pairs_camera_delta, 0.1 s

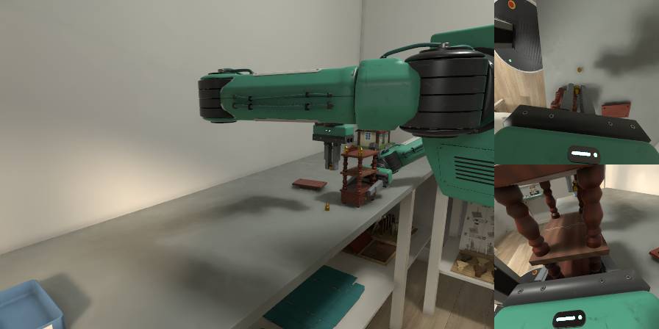R 363 79 1032, -72 42 -56, -66 -16 73, 72. L 252 3 943, 3 97 23, -66 -15 73, 13. Base. Camera 371, -3 -97 -23

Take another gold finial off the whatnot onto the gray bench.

R: position x=+0 y=+4 z=+0 rotation rx=-0.2 ry=+0.0 rz=+0.3 grip=-10 | L: position x=-17 y=+51 z=+3 rotation rx=+0.0 ry=-0.1 rz=+0.0 grip=-13 | base forward=+0 left=+0 turn_left=+0.0
